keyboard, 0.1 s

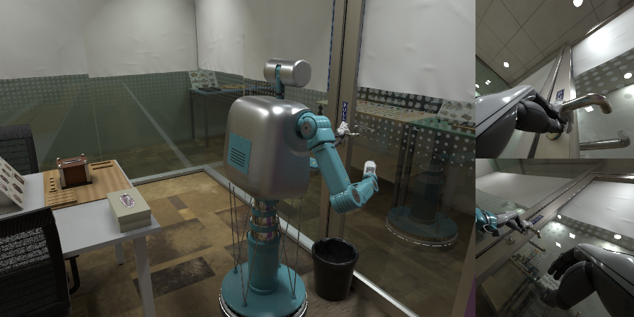R 649 645 1582, 38 50 78, 22 -86 45, 30, tips 15 24 124, 24 69 126, 7 70 125. L 589 542 1869, 85 -23 48, 39 87 -29, 0, tips 13 -43 126, 22 -48 125, 3 -48 126. Base. Camera 1517, -1 34 94, 100 2 0

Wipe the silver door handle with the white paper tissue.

L> d7 s13
